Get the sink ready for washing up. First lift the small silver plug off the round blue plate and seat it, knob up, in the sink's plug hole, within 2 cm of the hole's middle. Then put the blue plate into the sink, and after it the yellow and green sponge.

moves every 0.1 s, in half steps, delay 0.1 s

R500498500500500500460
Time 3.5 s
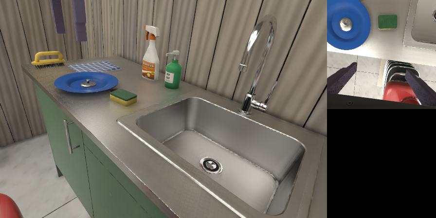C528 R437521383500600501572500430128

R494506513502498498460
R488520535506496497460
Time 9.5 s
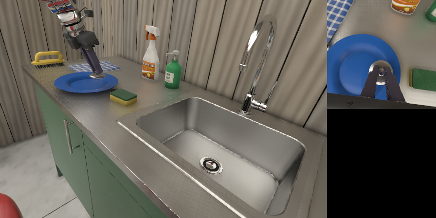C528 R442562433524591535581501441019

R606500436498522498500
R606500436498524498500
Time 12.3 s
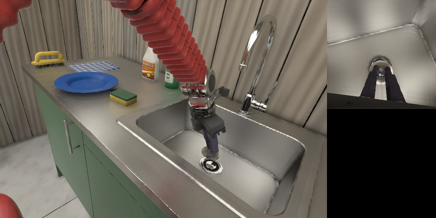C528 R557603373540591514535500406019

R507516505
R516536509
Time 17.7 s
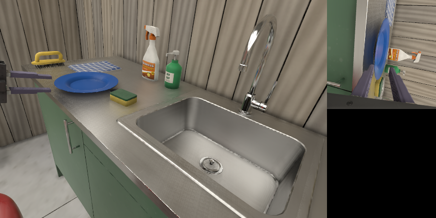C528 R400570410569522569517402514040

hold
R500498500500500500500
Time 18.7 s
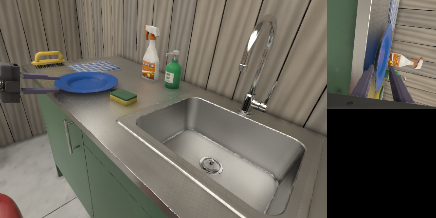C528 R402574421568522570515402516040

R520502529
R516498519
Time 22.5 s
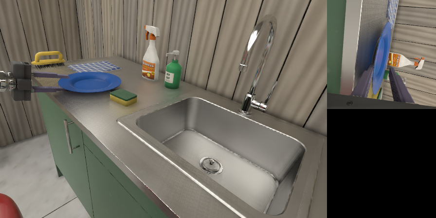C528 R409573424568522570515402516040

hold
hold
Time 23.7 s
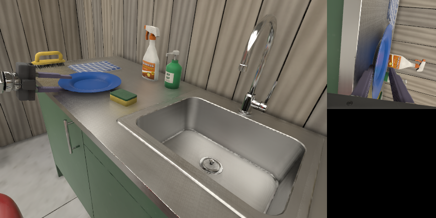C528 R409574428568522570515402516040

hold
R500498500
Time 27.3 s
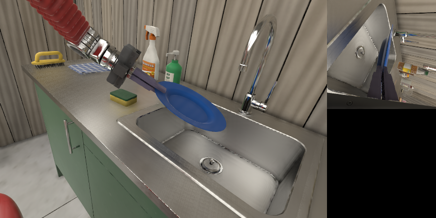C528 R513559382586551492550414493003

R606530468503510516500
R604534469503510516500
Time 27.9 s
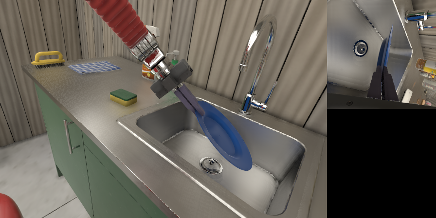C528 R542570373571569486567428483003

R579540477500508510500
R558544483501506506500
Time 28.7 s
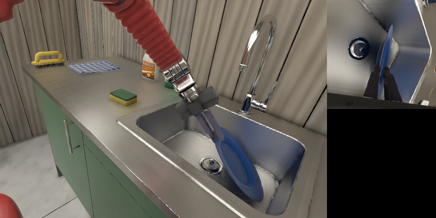C528 R557590368562576482573435479016

R478534504
R478536504
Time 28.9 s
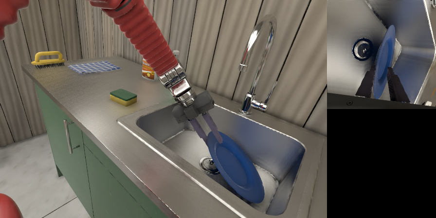C528 R555594369563576482573435479031

R478538504
R479540506
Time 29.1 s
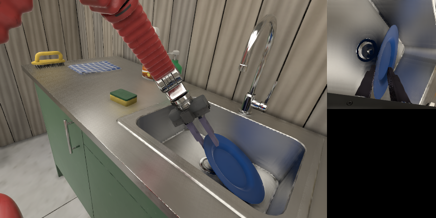C528 R552599369563575482573434480031

R479540506
R478544504
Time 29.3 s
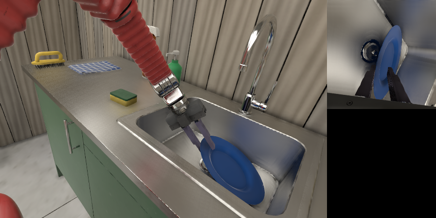C528 R551602370563575482573434480031

R482540501
R484534501
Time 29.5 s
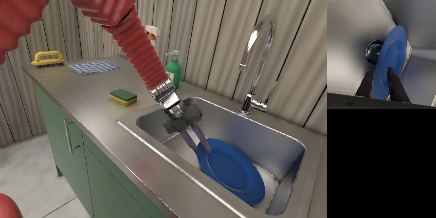C528 R548607371563575482573434480031

R484526503
R487518505
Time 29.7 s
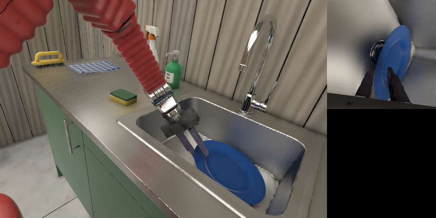C528 R547610371563575482573434480031

R490510502
hold
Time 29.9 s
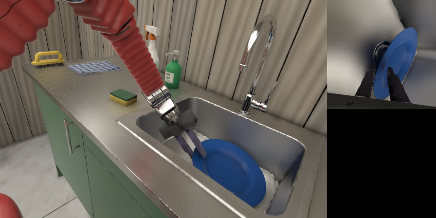C528 R546612371563575482573434479030

hold
hold
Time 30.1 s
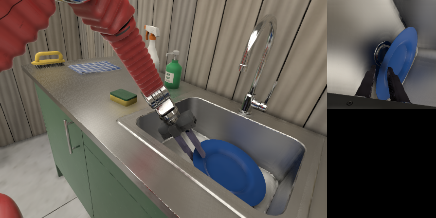C528 R545613371563575482573434479030

hold
hold
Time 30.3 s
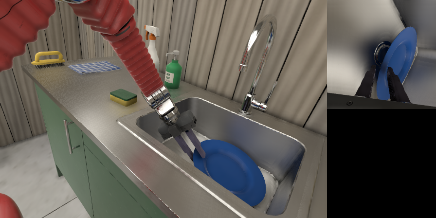C528 R545613371563575482573434479030

R484480503
R471462507
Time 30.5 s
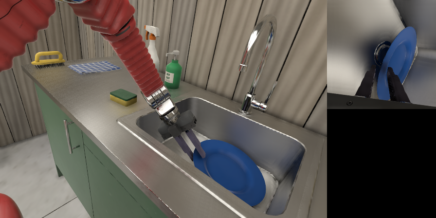C528 R545613371563576482573434479030

R465444510498496502500
R471436509497492505500
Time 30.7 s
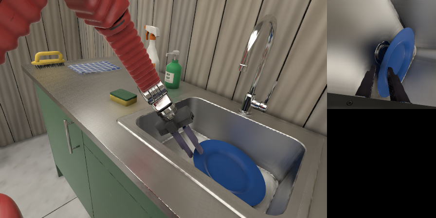C528 R542608372563576482573434480030

R479418508496482511500
R487404505495474517500
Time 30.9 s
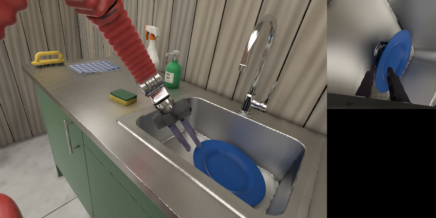C528 R539601373562577484575436483030

R491396504493470520500
R489398506491468520540
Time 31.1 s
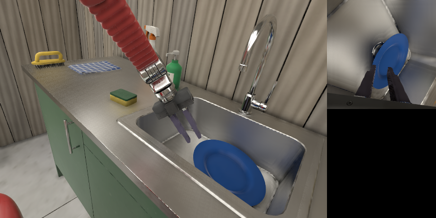C528 R538591374559580489580441493030

R478408512491468520540
R467418518493468520540
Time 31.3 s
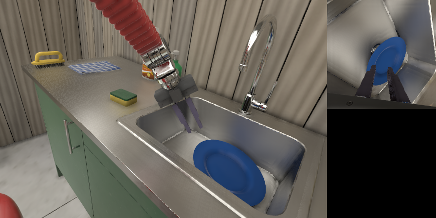C528 R537581375554584493584446504030

R449434524493468520540
R435446532493468520540
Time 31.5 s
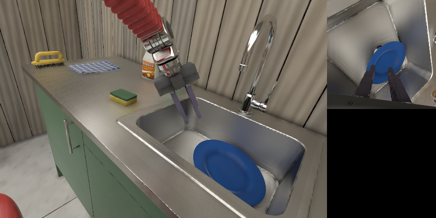C528 R531572377548588498587453517043

R419462537491468520540
R408472543491468520540
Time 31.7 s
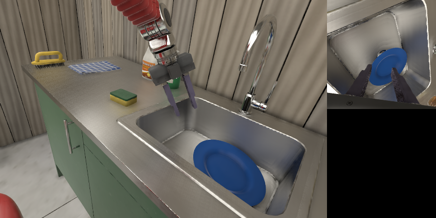C528 R526569380543590500587458525056

R403476546491468520534
R401478547493468520500
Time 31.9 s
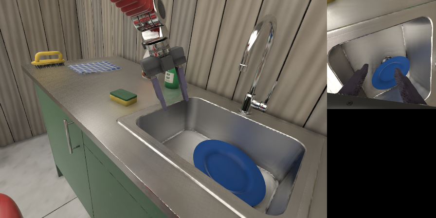C528 R516566385537593502586465536074

R401478547493468520500
R400480545493468520500
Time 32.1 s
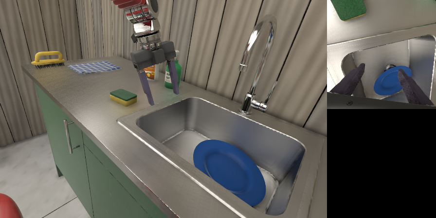C528 R506564390531595503584472547092

R401484547492468522500
R403490548492468522500
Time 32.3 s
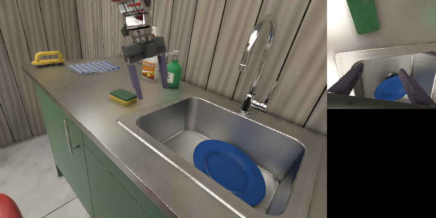C528 R496562395524597504579478557095

R406500552492468522500
R410510551493468520500
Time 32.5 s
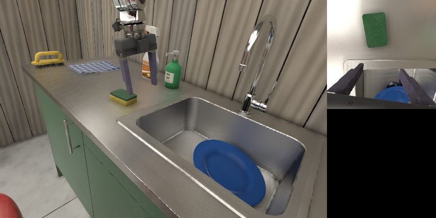C528 R486561400516599503574486566095

R420522551493470520500
R430526550495474517500
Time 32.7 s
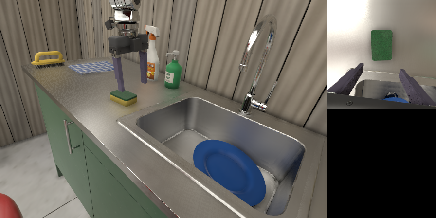C528 R477563406509600502566492574095

R448526540494480513500
R465518529498486511500
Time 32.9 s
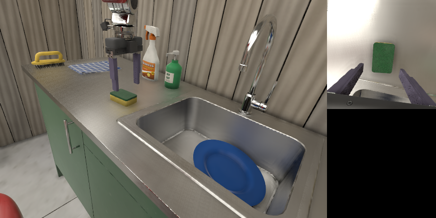C528 R471566411503600501560497580095

R483510515499492506500
hold
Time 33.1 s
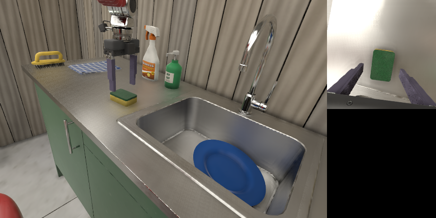C528 R468568413500600500556500583095

hold
hold
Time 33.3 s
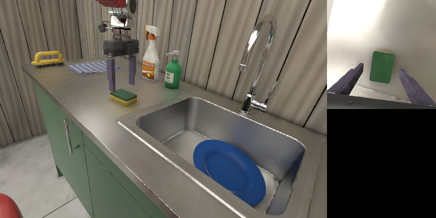C528 R468568414500600500556500583095

hold
R504516499500502500489
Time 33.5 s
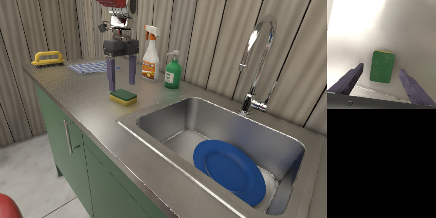C528 R468568414500600500556500583095

R506534499
R504546499
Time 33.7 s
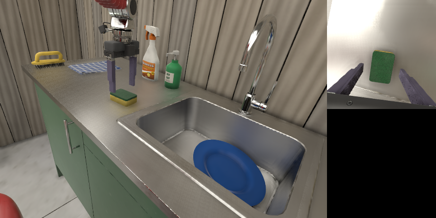C528 R468570414500600500556500583095

R502544498
R500538498
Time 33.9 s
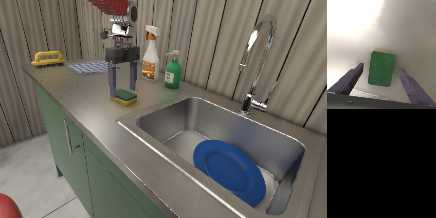C528 R468575414500600499556501583091

R500528500
R500514500
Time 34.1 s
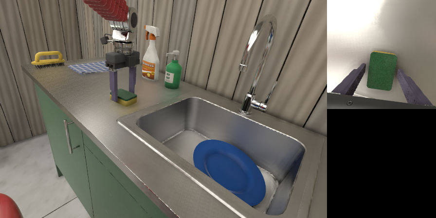C528 R468579413500600500556500583084

hold
hold
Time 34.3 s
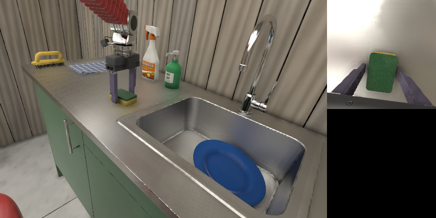C528 R468581413500600500556500583084

R500498500500500500463
hold
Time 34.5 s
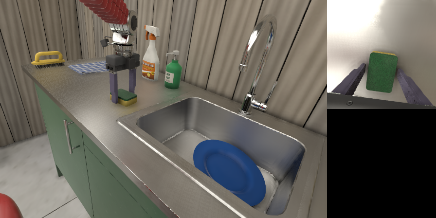C528 R469581413500600500556500583084

hold
hold
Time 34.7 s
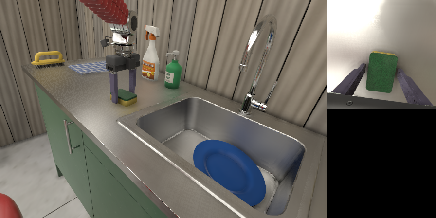C528 R469581414500600500556501583084

hold
hold
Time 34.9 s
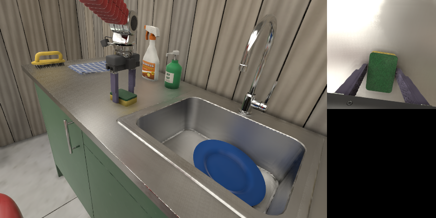C528 R469581414500600500556500583071

hold
hold
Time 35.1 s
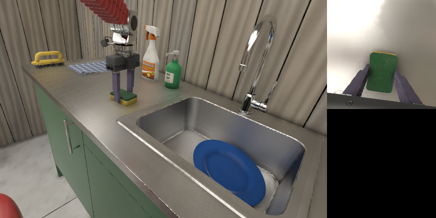C528 R469581414500600500556500583051

hold
R498498498
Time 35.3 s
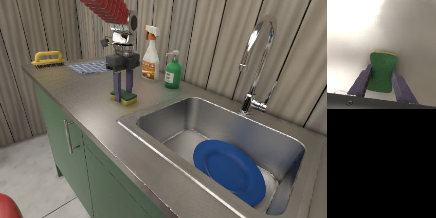C528 R469580414500600500556500583049

R498494498
R500478498
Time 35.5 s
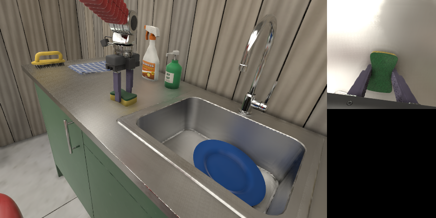C528 R468580413500600500556500583049

R504460497
R509446492
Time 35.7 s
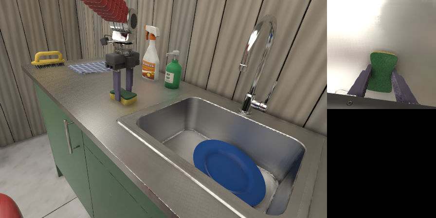C528 R468578413500600500556500583049

R516444487
R517454485
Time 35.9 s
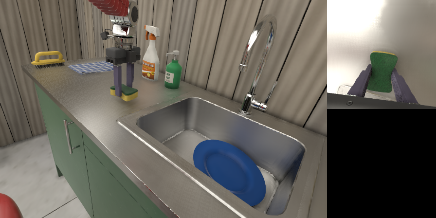C528 R470573412500600500556500583049

R514470485
R506484491
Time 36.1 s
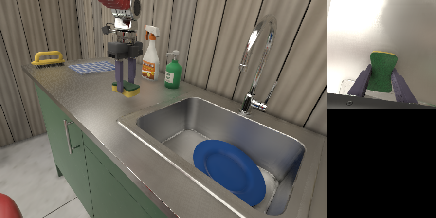C528 R471569411500600500556500583049

hold
hold
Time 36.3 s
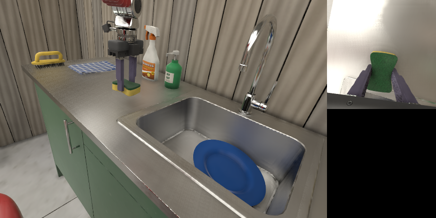C528 R472567410500600500556500583049

hold
R523498483
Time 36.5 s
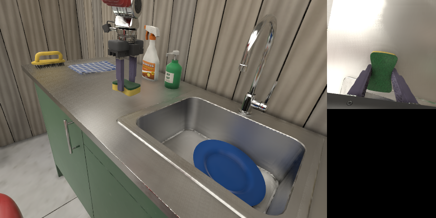C528 R472567410500600500556500583049

R547498469
R573496452
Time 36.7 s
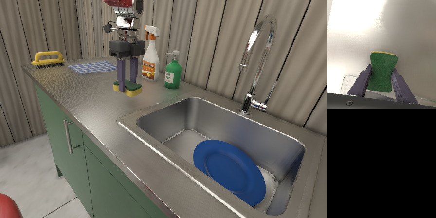C528 R475568408500600499556501583049

R583496444
R592496438
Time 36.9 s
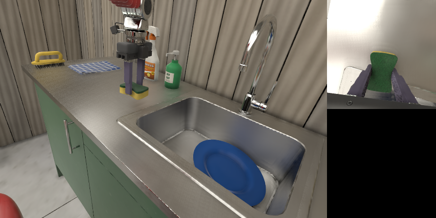C528 R482568403500600500556500583049

R592498438
R590508439
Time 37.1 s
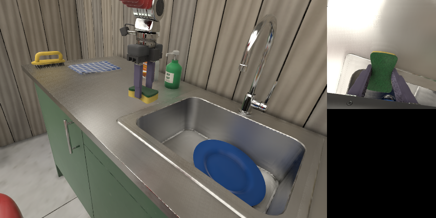C528 R492567397500600500556500583049

R588522439
R580544447
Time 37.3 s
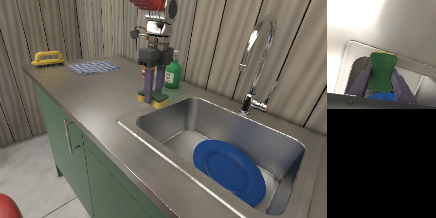C528 R503570389499600500556500583049

R569564453
R548584465
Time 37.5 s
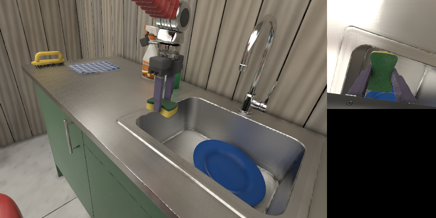C528 R509574385499600500556501583049

R532598476
R518606487
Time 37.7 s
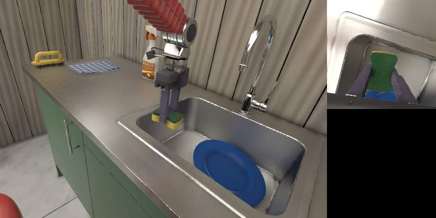C528 R513583381499600500556501583049

R508608490
R505606493
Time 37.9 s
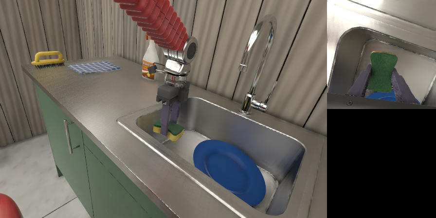C528 R515595380499600499556501583049

R505604495
R505594495502500500500
